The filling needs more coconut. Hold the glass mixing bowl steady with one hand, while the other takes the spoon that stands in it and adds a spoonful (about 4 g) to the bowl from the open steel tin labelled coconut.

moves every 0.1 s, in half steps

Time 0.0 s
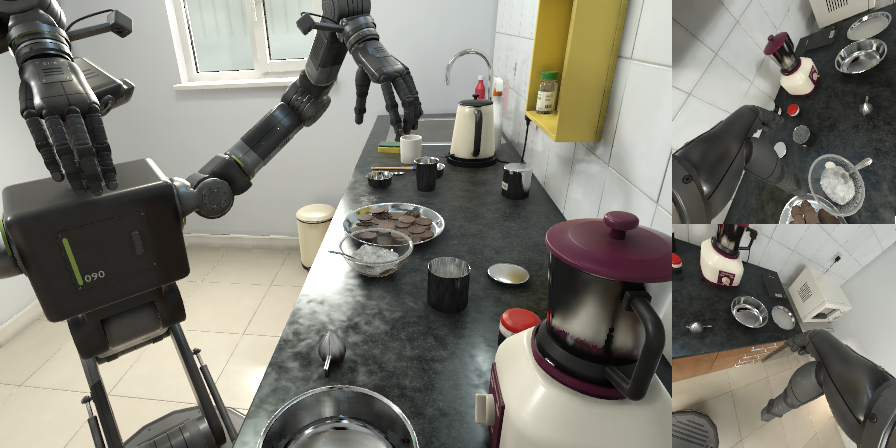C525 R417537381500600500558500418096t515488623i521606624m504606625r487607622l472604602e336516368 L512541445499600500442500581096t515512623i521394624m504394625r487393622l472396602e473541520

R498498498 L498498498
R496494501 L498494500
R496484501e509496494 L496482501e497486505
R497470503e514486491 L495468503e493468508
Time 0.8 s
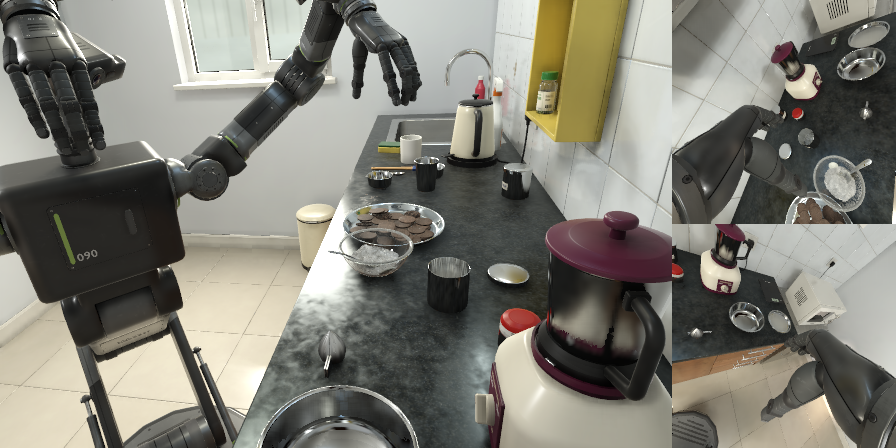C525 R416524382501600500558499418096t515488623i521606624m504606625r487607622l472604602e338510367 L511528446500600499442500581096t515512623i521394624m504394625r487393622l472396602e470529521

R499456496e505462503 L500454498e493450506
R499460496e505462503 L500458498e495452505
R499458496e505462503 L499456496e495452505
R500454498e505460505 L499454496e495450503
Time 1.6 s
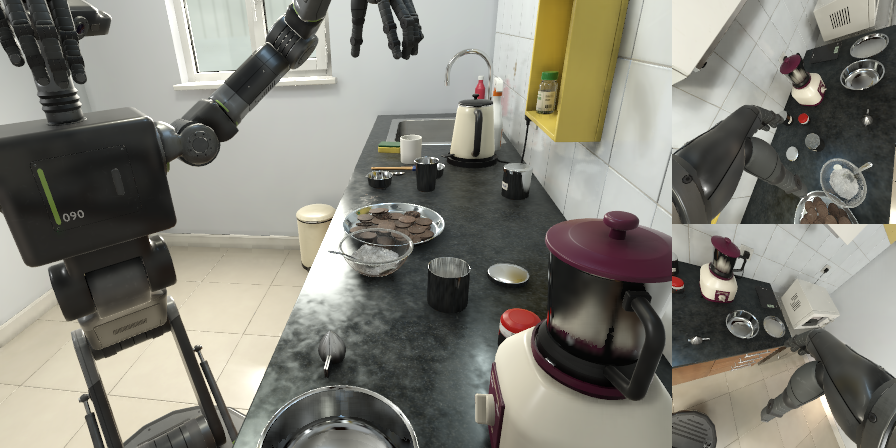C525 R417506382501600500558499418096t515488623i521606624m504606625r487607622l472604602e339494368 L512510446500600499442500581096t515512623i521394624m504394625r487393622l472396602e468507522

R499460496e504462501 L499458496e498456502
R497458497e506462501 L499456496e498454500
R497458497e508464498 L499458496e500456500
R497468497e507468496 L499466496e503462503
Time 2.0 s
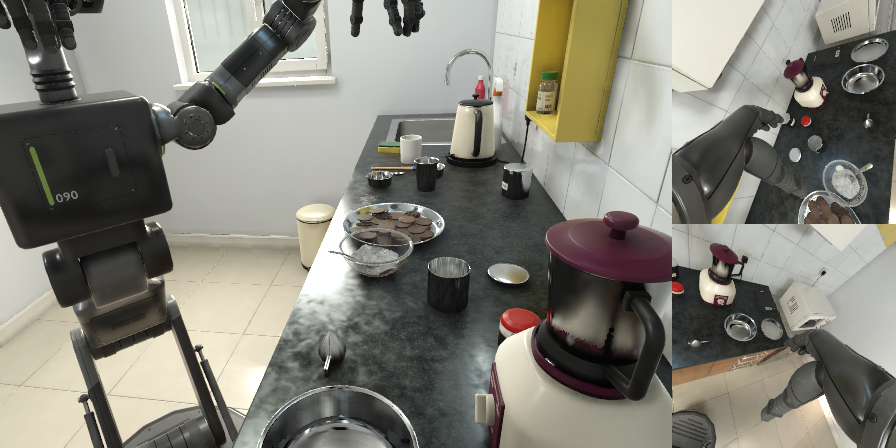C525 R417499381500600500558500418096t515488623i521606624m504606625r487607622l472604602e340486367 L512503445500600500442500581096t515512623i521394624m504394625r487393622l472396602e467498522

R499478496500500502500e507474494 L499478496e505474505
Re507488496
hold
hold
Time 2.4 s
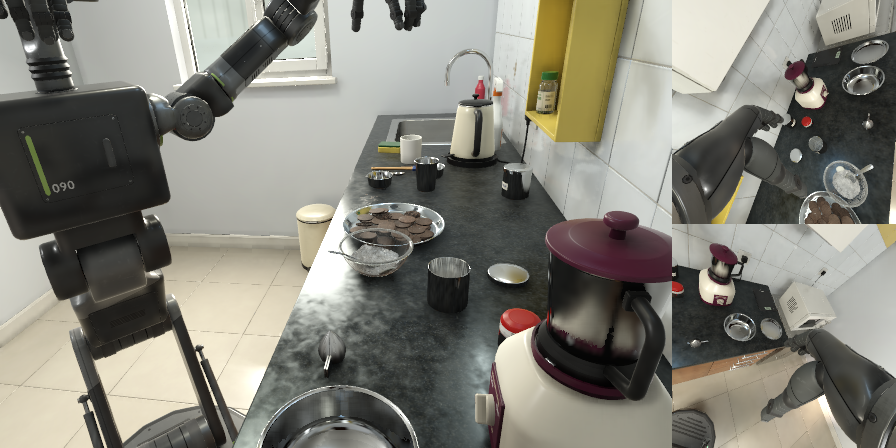C525 R417496381499600500558500418096t515488623i521606624m504606625r487607622l472604602e341483366 L512501445500600499442500581096t515512623i521394624m504394625r487393622l472396602e468494523

hold
hold
R498502500500498498500t500502501i500498501m500497500r500497500l500498501 L508508507507498494500t500498501i500502501m500503500r500503500l500502501
R501510504499496496500t500508501i500492501m500492500r500492500l500494503e492498500 L523522513516496488500t500492501i500508501m500508500r500509500l500506503
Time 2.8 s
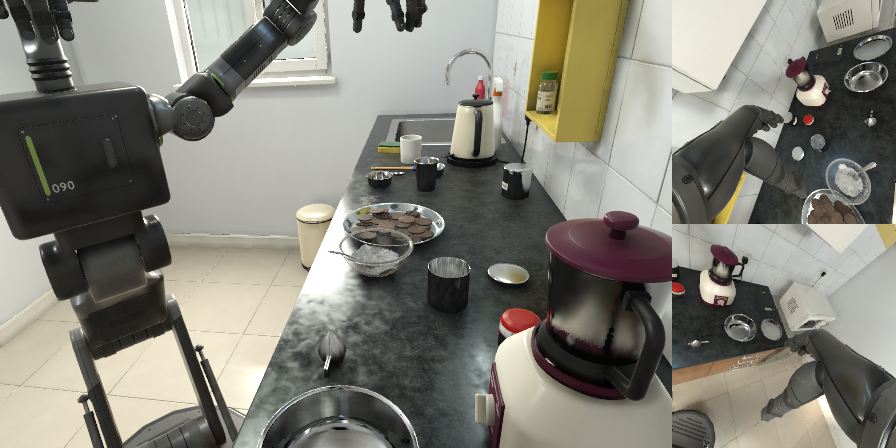C525 R417497381500600500559500419096t515489623i521605625m504605625r487605622l472603603e341483366 L513502446502600503441499581096t515511623i521395625m504395625r487395622l472397603e468494522

R506520507499492496500t500511501i500489501m500488500r500488500l500492504e490502494 L535536519522496481500t500489501i500511501m500512500r500512500l500508504
R508528508499490496500t500512500i500487500m500488500r500488500 L544546521528496478500t500488500i500513500m500512500r500512500
R513540512499486494500t500512500i500489500m500488500r500488500l501496502 L546548525529494475500t500488500i500511500m500512500r500512500l501504502
R515548513498482490500t500513500i500488500m500488500r500488500l501493503 L546546525529494473500t500487500i500512500m500512500r500512500l501507503
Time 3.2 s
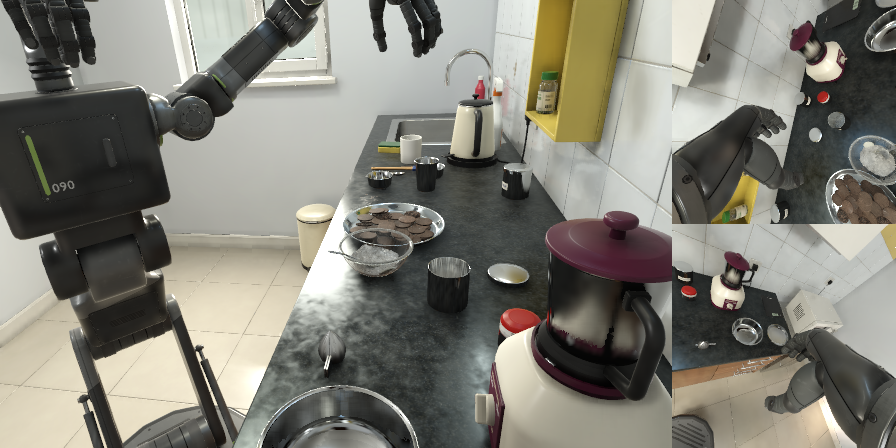C525 R420503383503600499564497423074t515502624i521590625m504592625r488592622l472596606e339485363 L522511451515597520438494578074t515498624i521410625m504409625r488408622l472404606e469495523

R516552515498480490500t500514500i500488500m500488500r500488500l501488503 L544542523531498473500t500486500i500512500m500512500r500512500l501512503
R514554517500480490500t500513500i500488500m500488500r500488500l500491502 L542538524531500473500t500487500i500512500m500512500r500512500l500509502
R516554517500480490500t500501500i500499500m500499500r500494500l500490500 L540534524529500473500t500489500i500511500m500511500r500511500l500510500
R516554517498480490500t500508499i500496499m500498499r500495500l500492500 L539530526529500473500t500494500i500503500m500502500r500506500l500509500
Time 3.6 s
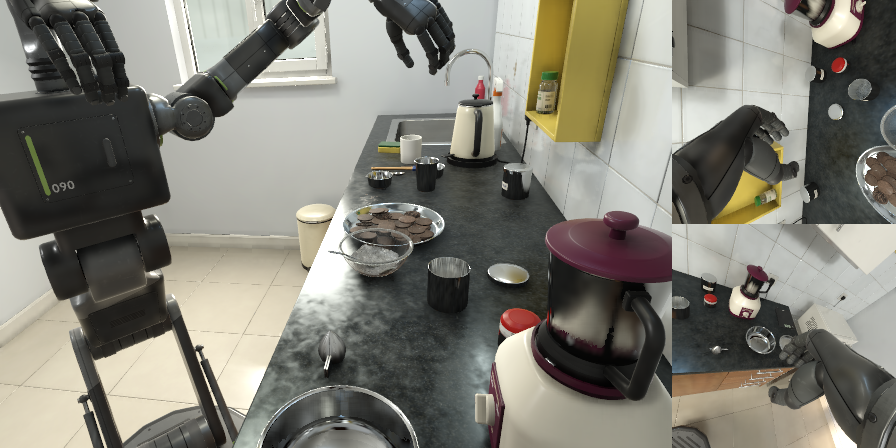C525 R424516387512599499575490435049t515515624i521579626m504580625r488577622l473582609e339492358 L534520458535584542435489575041t515481624i521426626m504425625r488425622l473418609e469496523

R516554517498480490500t500499500i500497500m500498500r500498500l500499500 L537528527529502473500t500502500i500501500m500501500r500501500l500501500
R516554517498482490500t500503500i500495500m500495500r500497500l500497500 L534526525529504473500t500499500i500502500m500503500r500501500l500503500
R516554517498482490500t500502500i500497500m500496500l500496500 L531522522529506473500t500492499i500507499m500504499l500504500
R516556517498480490500t500504500m500499500r500498500 L531518518529508473500t500499500i500502500m500502500r500502500l500501500
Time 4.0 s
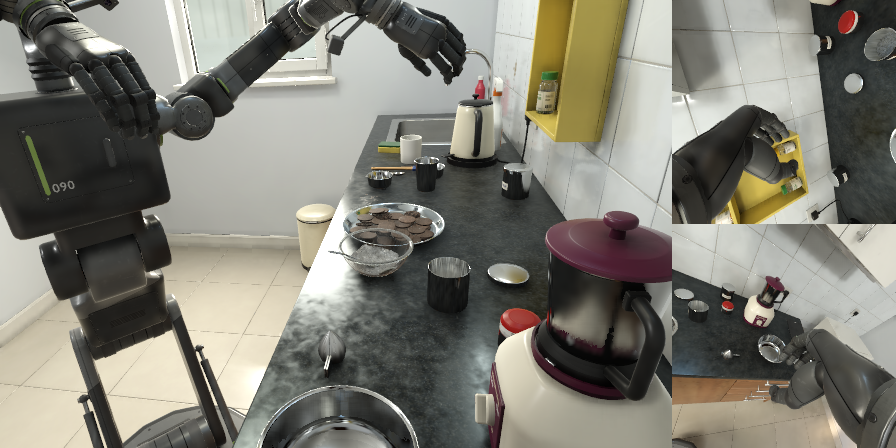C525 R429527391518598499583484446041t515519624i521574625m504576625r488575622l473577609e340499353 L542525464551565557435485575034t515477624i521430625m504427625r488426622l473423609e470498524

R516554517498480490500t501517497i500492499m500496499 L528516516527510474500t500495500i500503500m500502500l500503500
R516556517498480490500t500501500i500499500m500499500 L526514515527510474500t500502500i500498500m500500501
R516556517498480490500t501509498i500494499m500496499 L523512513529512475500t500501500
R516554517498480490500t499492502i500504501m500500501 L521510510529512475500i500498500
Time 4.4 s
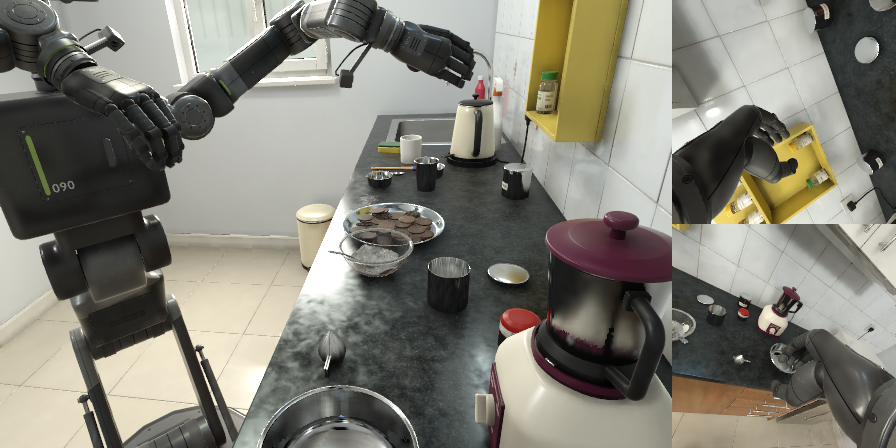C525 R433539395525597500588477459029t516527623i521569625m504573624r488574622l473576609e342508349 L549527468565542563438481576035t515478624i521428625m504427626r488427622l473425609e470500526

R516554517498480490500 L516510507527514476500
R516554517498480490500 L513510503527516476500
R516554517498480490500t500497500 L511508502528516478500
R516554517498480490500 L508508498528516478500
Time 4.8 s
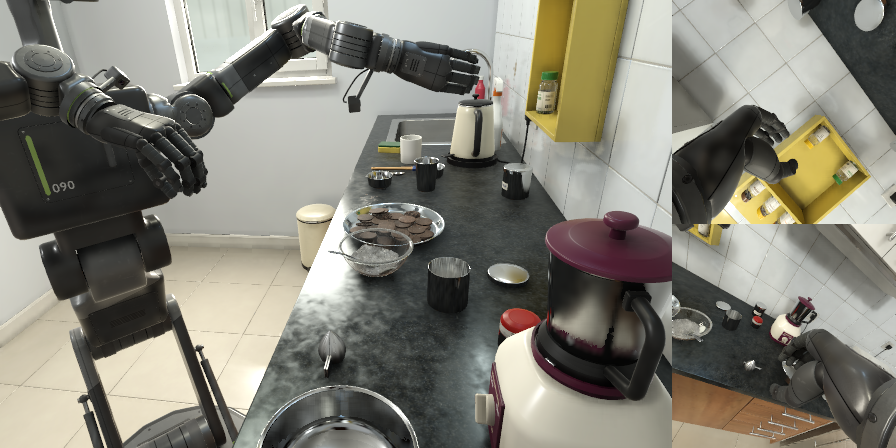C525 R437551399531595503592470473038t515520625i521573626m504574626r488574622l473576609e344517346 L552529469577517561443476579036t515479624i521428625m504427626r488427622l473425609e470503528

R516556517498480490500 L505510495526518478500
R518556517497480488500 L502512491526520478500
R518554517498480490500 L500510490526522480500
R516556517498480490500 L497510488526522480500
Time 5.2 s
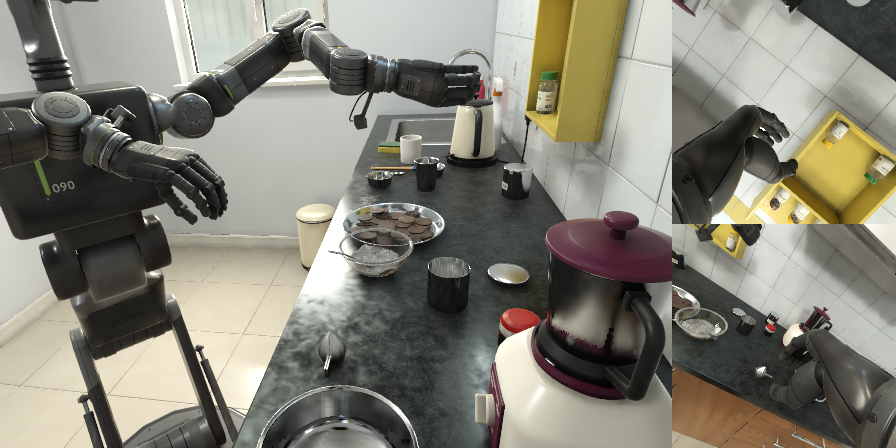C525 R441563403537593506592464487038t515520624i521573626m504574626r488574622l473576609e346528345 L554530466587493550451468581036t515479624i521428625m504427626r488427622l473425609e470505530

R516554515500480490500 L491512488527522482500
R516556515500480490500 L489516486527522482500
R516556515498480490500 L484518483525524482500
R518554517498480490500 L482522482525526484500
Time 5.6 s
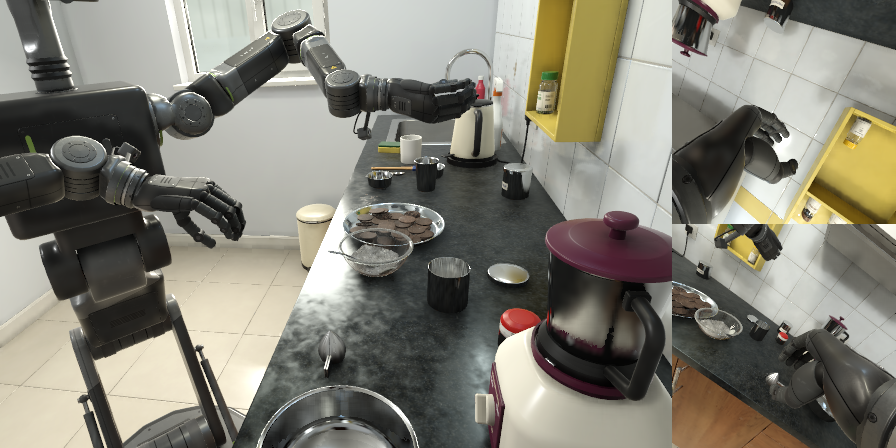C525 R445575406542590511590457501038t515520624i521573626m504574626r488574622l473576609e346540344 L552534462591474531460459582036t515479624i521428625m504427626r488427622l473425609e469505532

R518554517498480490500 L478522482526526486500
R518554517497480488500 L475524481526526486500
R516556517497480488500 L469528480524526487500
R516556515498482490500 L467530481524528487500
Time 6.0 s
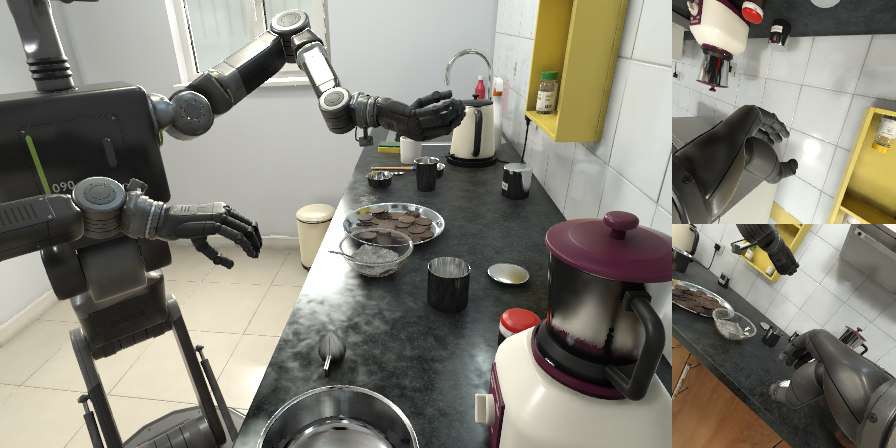C525 R450587410547587516586451515038t515520624i521573626m504574626r488574622l473576609e348551345 L546539457592461507472447580036t515479624i521428625m504427626r488427622l473425609e467505534

R518556515498482490500e503566514 L461534482524530489500
R518554517498480490500e500578518 L459536482525530491500
R516554517498480490500e503570522 L453540484525530491500e491492504
R515550513498482490500e504552520 L449540484523530491500
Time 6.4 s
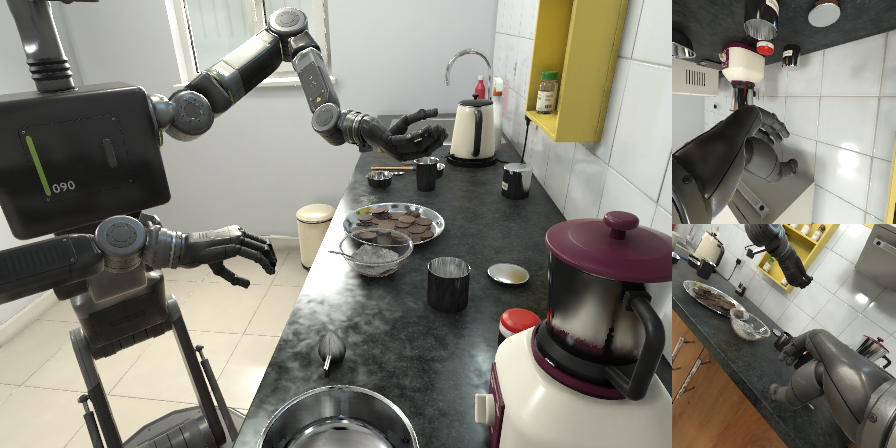C525 R454598414550584521579446528038t515520624i521573626m504574626r488574622l473576609e348565349 L538547453587456480484435575036t515479624i521428625m504427626r488427622l473425609e465504535

R513542512498484492500e506538517 L446542485523530493500
R510534510499488494500e507530515 L444544488523530495500
R508522507499492496500e506520511 L437546493523532495500
R505516503500494498500e504514507 L434548496522532497500
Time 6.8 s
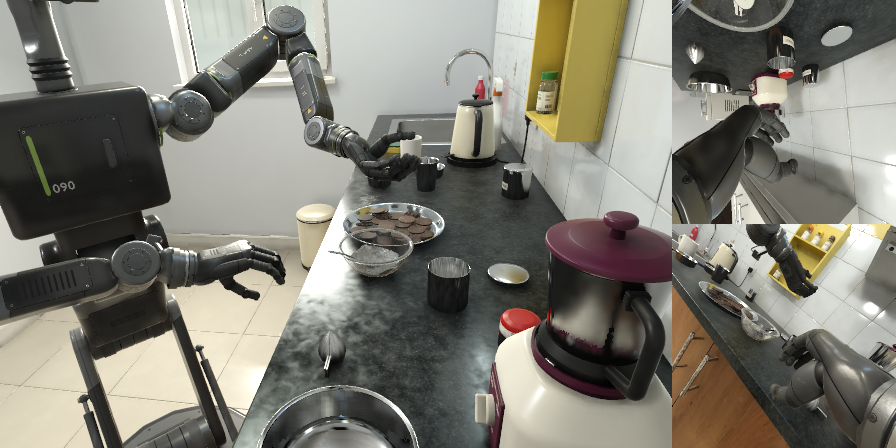C525 R456605416551582524575443534038t515520624i521573626m504574626r488574622l473576609e349571351 L527556450580458457496425567036t515479624i521428625m504427626r488427622l473425609e463503537

Re505506505 L430550497522534497500
L432548499520532498500
L440540499516528500500
L456530497515520501500
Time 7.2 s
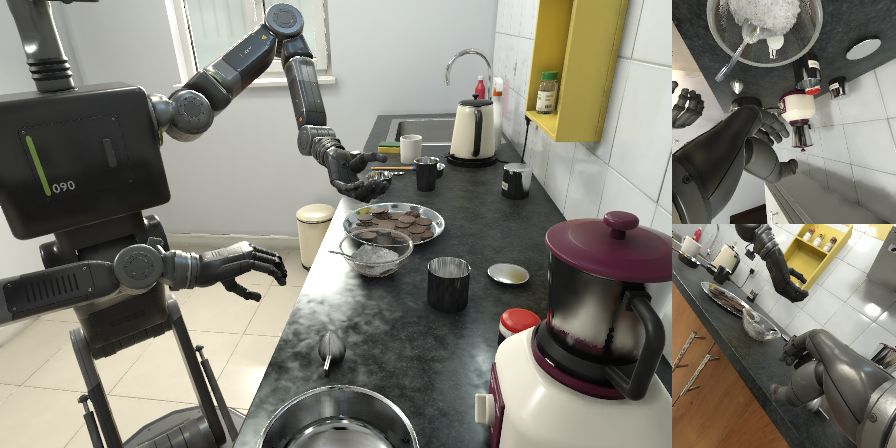C525 R457606416551582525574443535038t515520624i521573626m504574626r488574622l473576609e349572352 L512567449566466433510416554036t515479624i521428625m504427626r488427622l473425609e461502538

L475516497508512500500
hold
hold
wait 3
R498498498 L497496497
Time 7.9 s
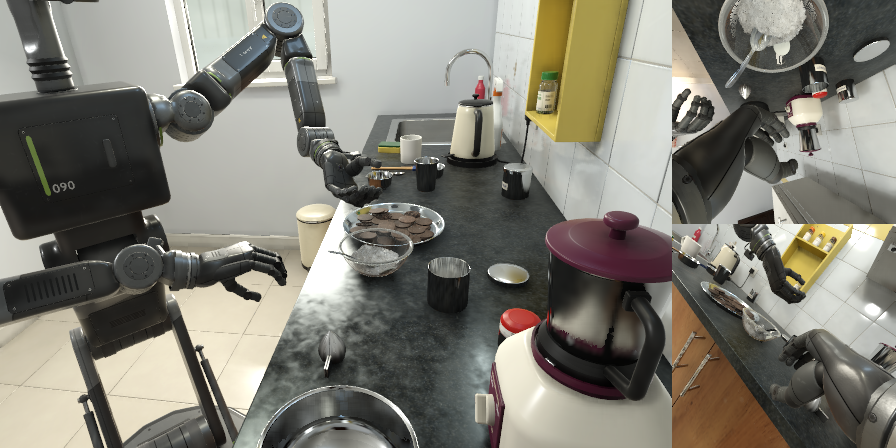C525 R457606416551582525574443535038t515520624i521573626m504574626r488574622l473576609e349572352 L510569449564467430512415551036t515479624i521428625m504427626r488427622l473425609e461501538

hold
L497496497
R498498498
hold
L496500499
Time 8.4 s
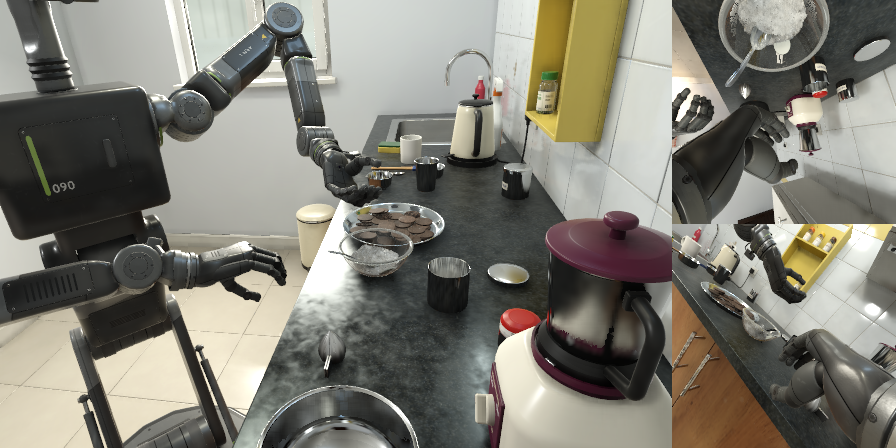C525 R456606416551582525574443535038t515520624i521573626m504574626r488574622l473576609e349572352 L510568449564467430512415551036t515479624i521428625m504427626r488427622l473425609e461501538

L484508501504504499500
L470518504506512501500
L449532511511520502500
L432544515515528503500
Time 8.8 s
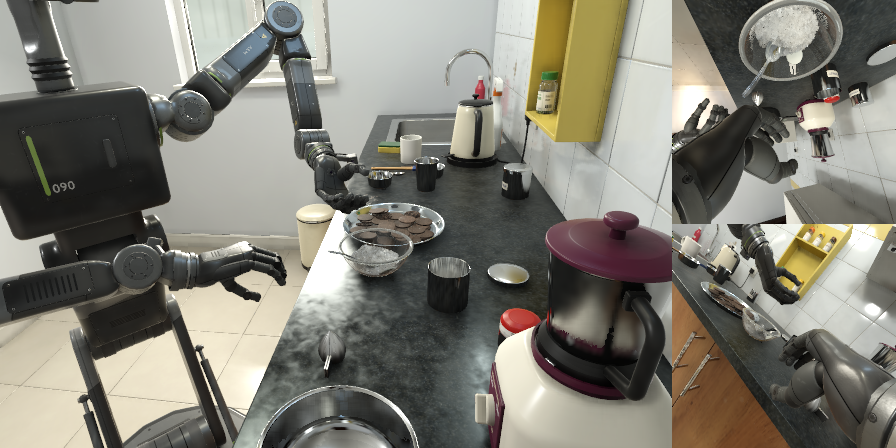C525 R456606416551582525574443535038t515520624i521573626m504574626r488574622l473576609e349572352 L504573450558471424517413546036t515479624i521428625m504427626r488427622l473425609e460500537

L423550515517530504500
L425554512517528504500
L435560504513518503500
L452566496509506502500
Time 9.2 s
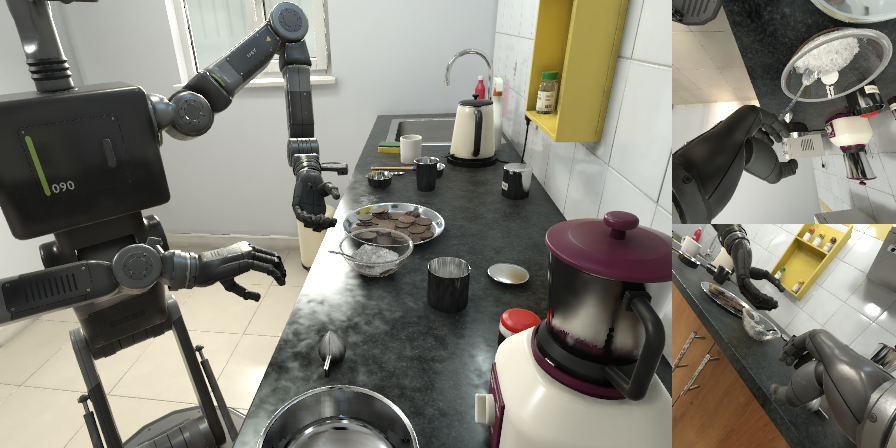C525 R456606416551582525574443535038t515520624i521573626m504574626r488574622l473576609e349572352 L487587452544482412527409532036t515479624i521428625m504427626r488427622l473425609e463501535

L467572491504494501500
L477574487502486500500
L482566483500482500500
L486554485500482500500
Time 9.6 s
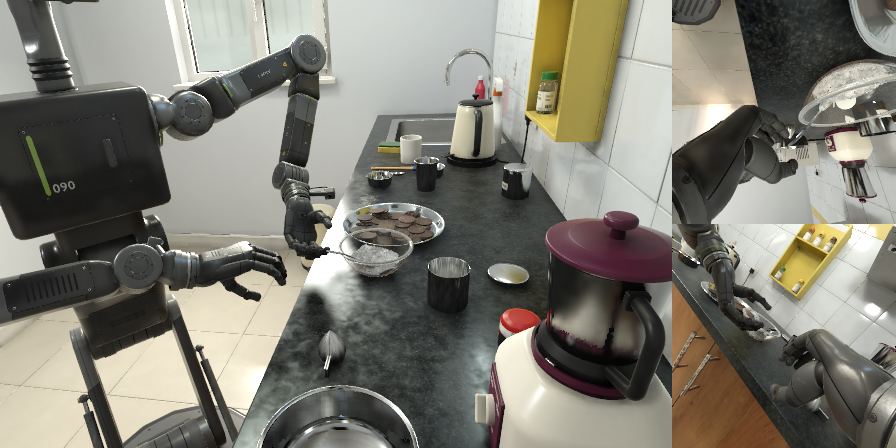C525 R457606416551582525574443535038t515520624i521573626m504574626r488574622l473576609e349572352 L483601449552482416524409534036t515479624i521428625m504427626r488427622l473425609e471519536

R498498498502500498500 L490540490502486500500
L494526493502490500500
R498498498500500500500 L497512497
L498502498
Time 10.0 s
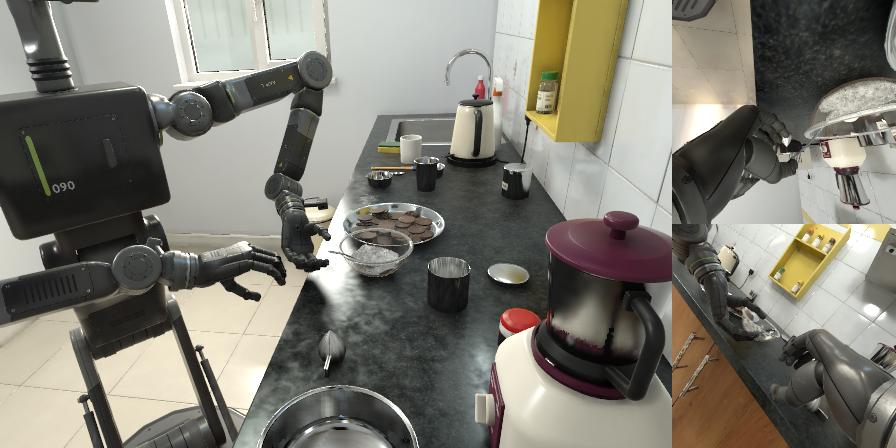C525 R456606416552582525574443535038t515520624i521573626m504574626r488574622l473576609e349573352 L482607448557483420521409535036t515479624i521428625m504427626r488427622l473425609e475528535

hold
hold
L501496494500498502500
L506494489
L509492484500496502500
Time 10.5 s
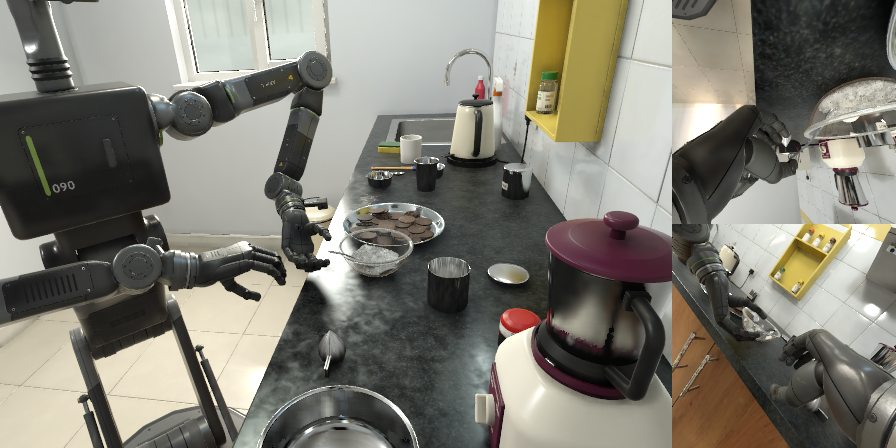C525 R456606416552582525574443535038t515520624i521573626m504574626r488574622l473576609e349572352 L483606448558484420522409535036t515479624i521428625m504427626r488427622l473425609e475528535

L512490479
L511488477500496500500
L512490479
L510494481500498502500
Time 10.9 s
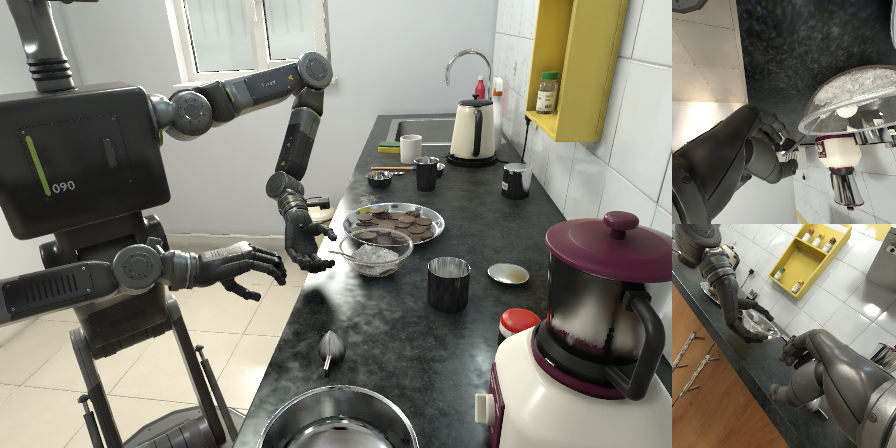C525 R456606416552582525574443535038t515520624i521573626m504574626r488574622l473576609e349572352 L486605444560484422521409535036t515479624i521428625m504427626r488427622l473425609e475529535

L507496484
L503496487
L502498491
L501498496
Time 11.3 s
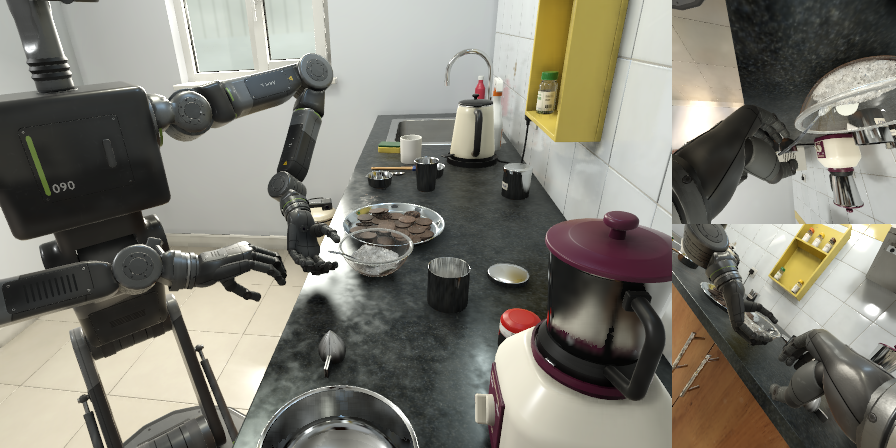C525 R456606416552582525574443535038t515520624i521573626m504574626r488574622l473576609e349572352 L487604441560485422522409535036t515479624i521428625m504427626r488427622l473425609e476530535

hold
hold
Lt500487501i501506501m500507501
Lt500485500i501513497m500512496
Lt500483499m500512496
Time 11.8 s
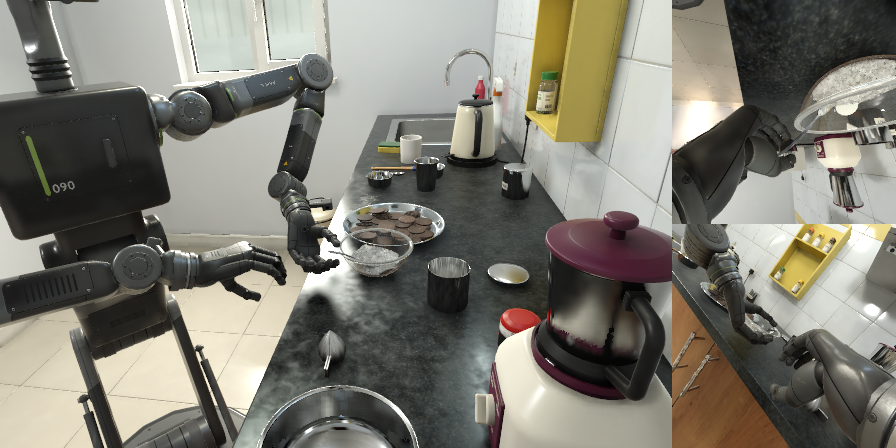C525 R456606416552582525574443535038t515520624i521573626m504574626r488574622l473576609e349572352 L487604441560485422522409535016t515467625i522437624m504436624r488427622l473425609e476530535

Lt502483497i500512496m500512495
Li499512495m500510496
Lt501491497i499511495m500510496
Lt502489496i499511495m501509496
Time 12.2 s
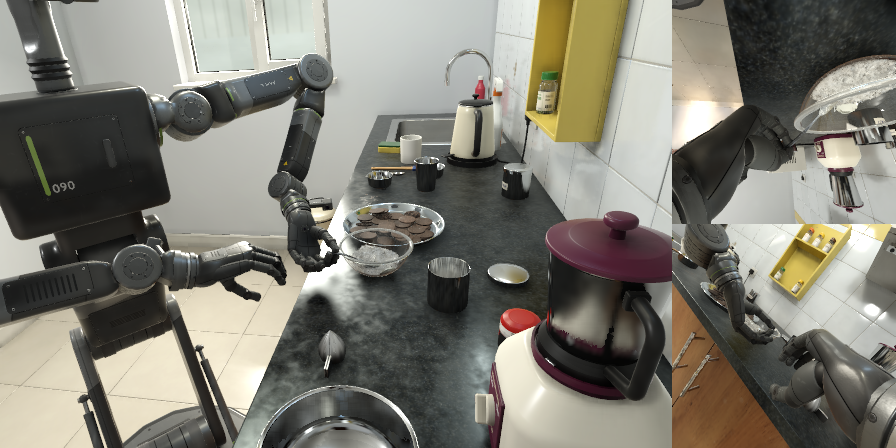C525 R456606416552582525574443535038t515520624i521573626m504574626r488574622l473576609e349572352 L487604441560485422522409535000t516458624i522445621m504446620r488427622l473425609e476530535

Lt502485494i499511495m501509496
Lt502481492i499511494m501510494
Lt501478491m500510494
Lt501476490m500510493
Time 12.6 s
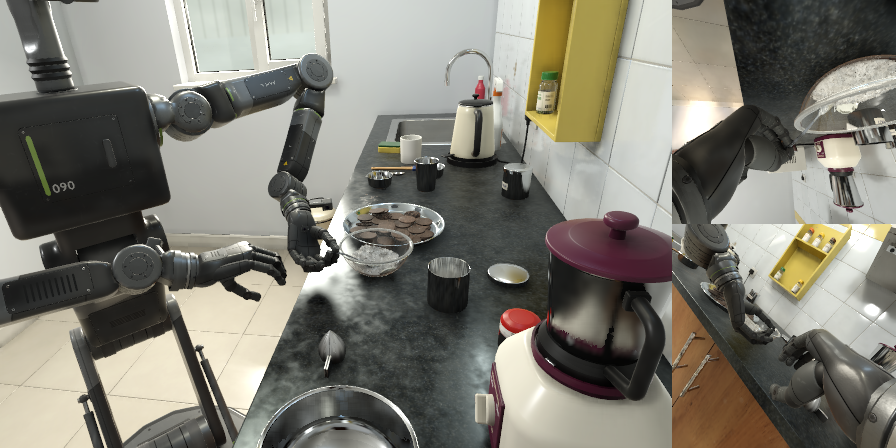C525 R456606416552582525574443535038t515520624i521573626m504574626r488574622l473576609e349572352 L487604441560485422522409535000t516459624i522447620m503448620r488427622l473425609e476530535

Lt500476490m501510493
hold
hold
hold
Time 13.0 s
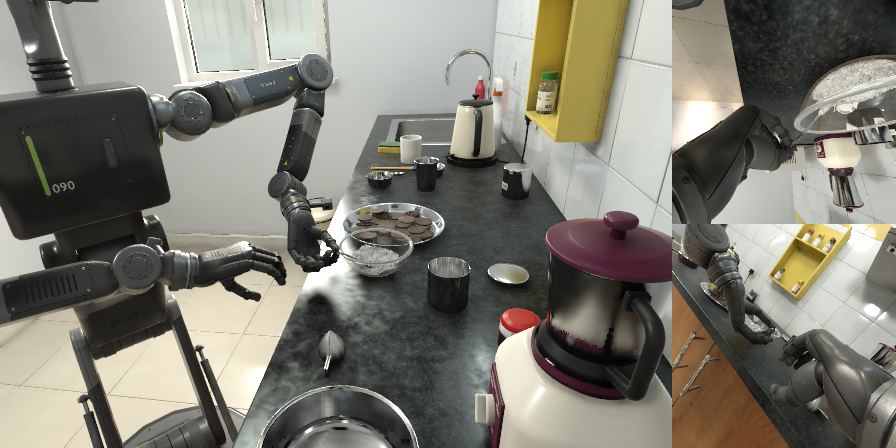C525 R456606416552582525574443535038t515520624i521573626m504574626r488574622l473576609e349572352 L487604441560485422522409535000t516459624i522447620m502449619r487427622l473425609e476530535

hold
hold
hold
hold
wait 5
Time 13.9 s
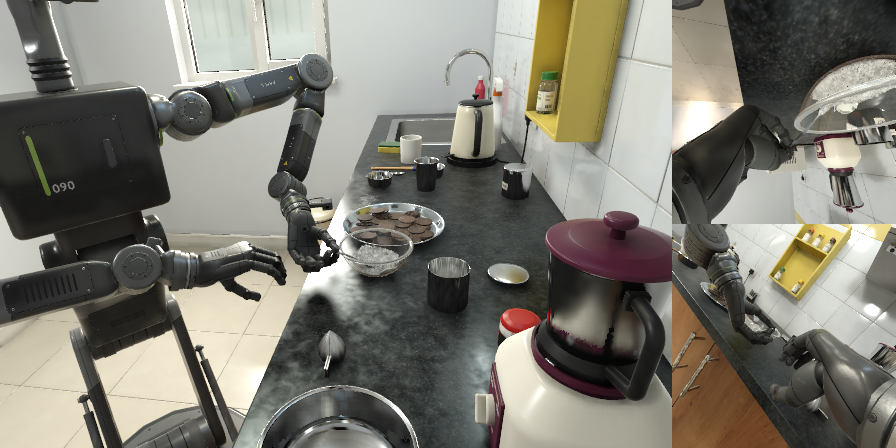C525 R456606416552582525574443535038t515520624i521573626m504574626r488574622l473576609e349572352 L487604441560485422522409535000t516459624i522447620m502449619r487427622l473425609e476530535

hold
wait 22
L500496498498500500500
Rt500497500i500503500m500503500r500503500l500503500 L500486498495500503500
L500474500492500508500
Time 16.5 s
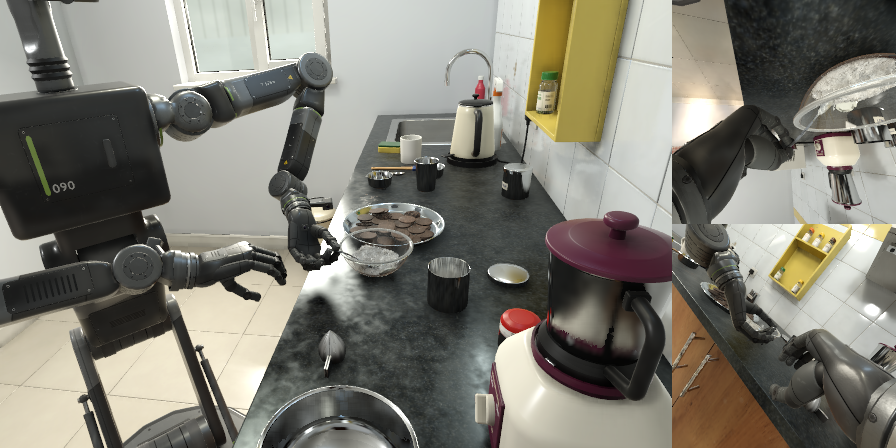C525 R457606416552582525574443535041t515519624i521575626m504575626r488575622l473577609e349572352 L488603441561484422523410537000t516459624i522446620m502449619r487427622l473425609e475529535

L504456501487500515500
L511442504482498522500
L526434505479492525500
L540432506478484523500
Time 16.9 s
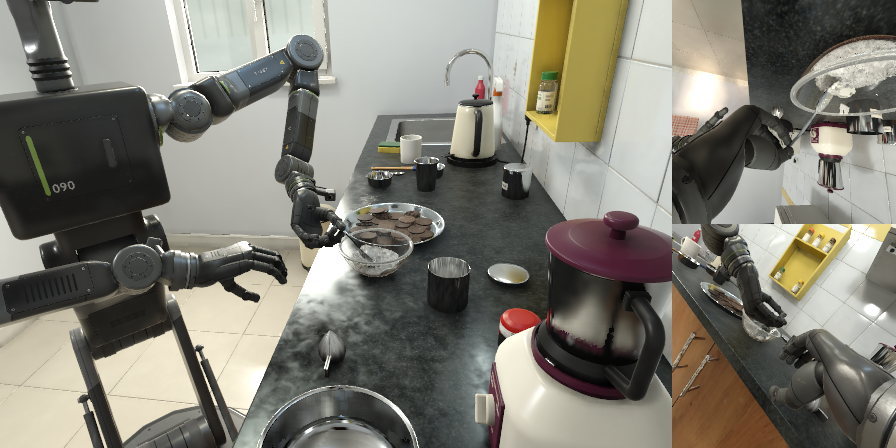C525 R456606416552582525574443535044t515517624i521576626m504576626r488577622l473579609e349572352 L491593442565484426534419548000t516458624i522446620m502449619r487427622l473425609e470519538

L548436496480478519500
L550438485481472516500
R502500502 L549440471484466512500
R506500507 L547442463488464509500
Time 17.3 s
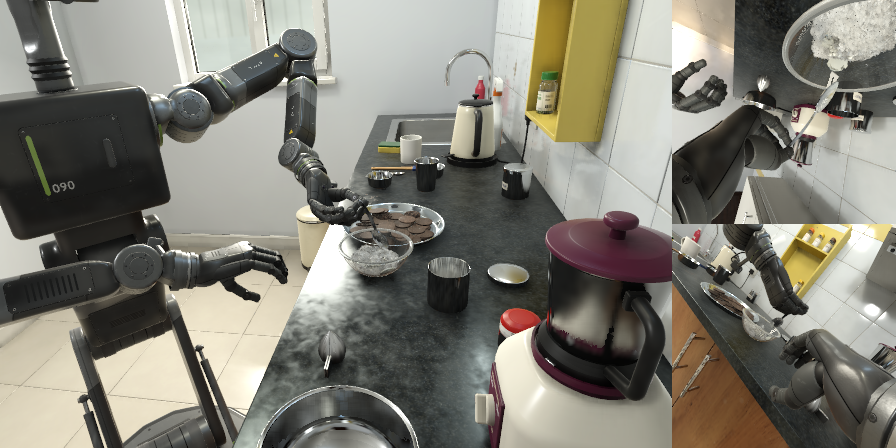C525 R457606417552582525574443535044t515517624i521576626m504576626r488577622l473579609e349572352 L504578440582483445530432566000t516458624i522446620m502449619r487427622l473425609e468516539

R513500513 L544452458489462506500
R519500520 L545458455489462505500
R524500527 L549470454490462502500
R528500533 L551478454490462502500
